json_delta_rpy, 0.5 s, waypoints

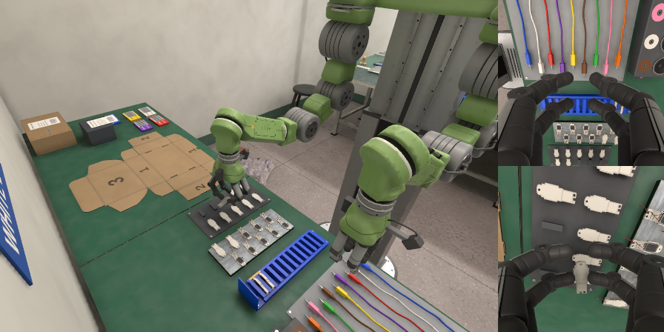R 524 -216 63, 1 0 -100, -25 97 -1, 13, tips 19 -15 131, 18 15 130, -18 15 131, -18 -15 130. L 505 172 163, 0 0 -100, 100 0 0, 18, tips 18 17 147, 18 -17 146, -18 -17 146, -18 17 146. Base. Camera 897 277 636, -55 -60 -59, -75 66 2

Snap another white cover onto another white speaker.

{"right": {"position": {"x": 12.9, "y": 56.2, "z": 10.8}, "rotation": {"roll": 0.6, "pitch": 0.4, "yaw": -53.8}, "grip": 0.10, "thumb": {"thumb_x": 0.0, "thumb_y": 0.1, "thumb_z": 0.0}, "index": {"index_x": 0.0, "index_y": 0.2, "index_z": 0.1}, "middle": {"middle_x": 0.0, "middle_y": -0.2, "middle_z": 0.5}, "ring": {"ring_x": 0.0, "ring_y": 2.0, "ring_z": -0.1}}, "left": {"position": {"x": 0.0, "y": 0.4, "z": -0.1}, "grip": 0.15, "thumb": {"thumb_x": 0.0, "thumb_y": 0.0, "thumb_z": 0.2}, "index": {"index_x": 0.0, "index_y": -1.0, "index_z": -0.4}, "middle": {"middle_x": 0.0, "middle_y": -0.9, "middle_z": -0.4}, "ring": {"ring_x": 0.0, "ring_y": 1.0, "ring_z": -0.4}}, "base": {"forward": -0.2, "left": -0.2, "turn_left": 0.0}}
